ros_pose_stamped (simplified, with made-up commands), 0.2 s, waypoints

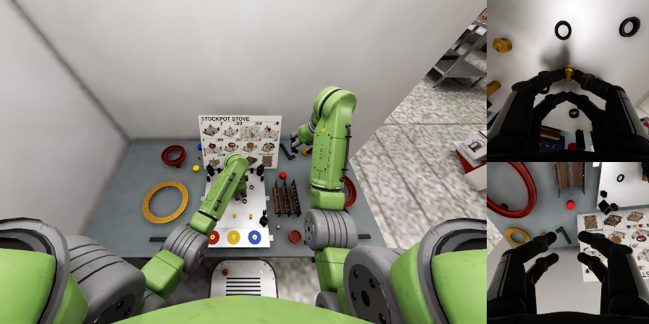R 528 -231 320, 28 -2 -96, 7 100 0, 30, tips 18 -23 146, 18 23 147, -18 23 147, -18 -23 147. L 454 25 57, 0 -1 -100, 93 37 0, 10, tips 18 13 146, 18 -13 146, -18 -7 144, -18 4 144. Base. Head 0 55. Camera 106 -1 825, 57 0 -82, 0 -100 0
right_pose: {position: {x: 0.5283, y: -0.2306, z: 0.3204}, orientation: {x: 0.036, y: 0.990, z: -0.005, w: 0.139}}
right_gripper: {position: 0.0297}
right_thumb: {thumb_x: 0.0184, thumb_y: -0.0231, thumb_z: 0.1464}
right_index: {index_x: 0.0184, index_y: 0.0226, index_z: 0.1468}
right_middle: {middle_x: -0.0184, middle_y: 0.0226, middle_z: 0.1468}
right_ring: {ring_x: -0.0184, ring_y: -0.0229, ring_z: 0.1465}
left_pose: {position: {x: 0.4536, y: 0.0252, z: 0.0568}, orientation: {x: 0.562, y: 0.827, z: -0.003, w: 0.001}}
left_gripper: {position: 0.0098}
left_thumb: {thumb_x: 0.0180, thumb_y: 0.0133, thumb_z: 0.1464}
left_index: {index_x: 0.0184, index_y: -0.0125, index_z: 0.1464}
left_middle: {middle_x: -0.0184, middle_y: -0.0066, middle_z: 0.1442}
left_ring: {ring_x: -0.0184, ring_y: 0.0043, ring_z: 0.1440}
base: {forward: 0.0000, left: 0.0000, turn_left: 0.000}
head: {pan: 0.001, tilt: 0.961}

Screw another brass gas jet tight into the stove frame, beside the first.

right_pose: {position: {x: 0.5282, y: -0.2306, z: 0.3205}, orientation: {x: 0.036, y: 0.990, z: -0.005, w: 0.139}}
right_gripper: {position: 0.0300}
right_thumb: {thumb_x: 0.0184, thumb_y: -0.0231, thumb_z: 0.1470}
right_index: {index_x: 0.0184, index_y: 0.0229, index_z: 0.1469}
right_middle: {middle_x: -0.0184, middle_y: 0.0229, middle_z: 0.1469}
right_ring: {ring_x: -0.0184, ring_y: -0.0230, ring_z: 0.1469}
left_pose: {position: {x: 0.4445, y: 0.0237, z: 0.0572}, orientation: {x: 0.757, y: 0.653, z: -0.003, w: -0.001}}
left_gripper: {position: 0.0000}
left_thumb: {thumb_x: 0.0180, thumb_y: -0.0009, thumb_z: 0.1401}
left_index: {index_x: 0.0184, index_y: 0.0097, index_z: 0.1355}
left_middle: {middle_x: -0.0184, middle_y: 0.0081, middle_z: 0.1371}
left_ring: {ring_x: -0.0184, ring_y: -0.0092, ring_z: 0.1370}
